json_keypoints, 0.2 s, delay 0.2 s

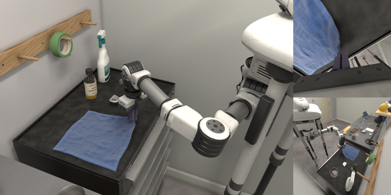R 512 368 66, 1 -3 -100, 17 -99 3, 3. Camera -157 828 754, 64 -50 -58, -59 -81 5
{"arm": {"points": [511.6, 370.7, 185.7, 510.4, 378.7, 65.4, 514.2, 356.4, 66.0]}}

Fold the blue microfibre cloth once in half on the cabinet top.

{"arm": {"points": [475.8, 407.4, 232.2, 476.9, 406.8, 111.7, 484.4, 387.0, 113.8]}}
